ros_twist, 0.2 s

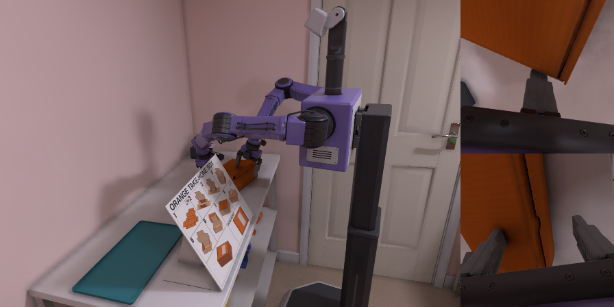R 440 -44 93, 29 -2 -96, -95 6 -29, 94. L 623 20 75, 15 -41 -90, 8 91 -41, 0. Base. Camera -133 1180 671, 45 -83 -34, -89 -46 -4

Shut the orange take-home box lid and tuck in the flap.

right_twist: {linear: {x: -0.004, y: 0.003, z: -0.047}, angular: {x: -0.01, y: 0.02, z: 0.00}}
right_gripper: {position: 0.094}
left_twist: {linear: {x: 0.000, y: 0.000, z: 0.000}, angular: {x: 0.00, y: 0.00, z: 0.00}}
left_gripper: {position: 0.000}
cmd_vel: {linear: {x: 0.000, y: 0.000}, angular: {z: 0.00}}
